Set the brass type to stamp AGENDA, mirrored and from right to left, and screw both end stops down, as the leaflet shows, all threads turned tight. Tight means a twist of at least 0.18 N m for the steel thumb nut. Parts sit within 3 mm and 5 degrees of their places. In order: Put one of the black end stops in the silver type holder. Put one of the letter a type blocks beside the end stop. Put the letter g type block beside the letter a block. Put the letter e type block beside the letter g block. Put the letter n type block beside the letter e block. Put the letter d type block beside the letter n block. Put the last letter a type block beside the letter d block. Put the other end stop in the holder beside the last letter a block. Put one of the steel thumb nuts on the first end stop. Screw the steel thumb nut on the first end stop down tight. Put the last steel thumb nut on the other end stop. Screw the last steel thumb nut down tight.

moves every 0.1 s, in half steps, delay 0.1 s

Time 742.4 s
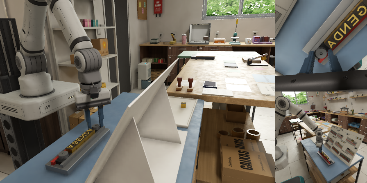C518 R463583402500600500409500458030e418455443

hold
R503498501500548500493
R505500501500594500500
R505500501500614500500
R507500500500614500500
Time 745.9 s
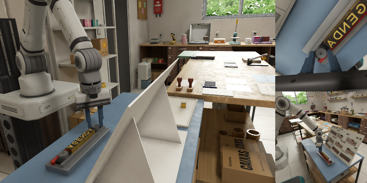C518 R463583402500600500409500459025e418455443

R505500501500612500500
R507500500500622500500
R507500500500622500500
R506500499500622500500
R505500497500622500500
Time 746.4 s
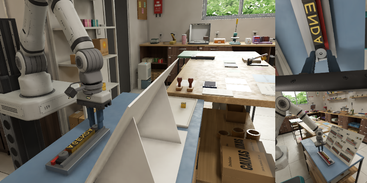C518 R464583402500600500417500556025e418455443

R505500497502604499505
R504500500502522499500
R502500503499434498500
R498500504499388498500
R493500504500378500500
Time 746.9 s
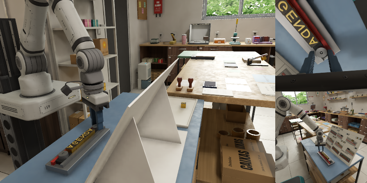C518 R464583402500600500430500572030e418456443

R494500501500378500500
R496500500500380500500
R495498499500380500500
R495498499500394500493
R498500501500474500500
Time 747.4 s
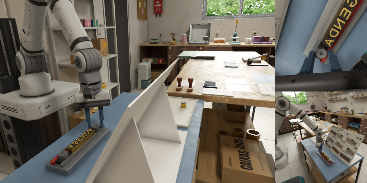C518 R463583402500600500405500470030e418455443

R502500503500562500500
R505500501500606500500
R507500500500616500500
R507500500500618500500
R506500499500616500500
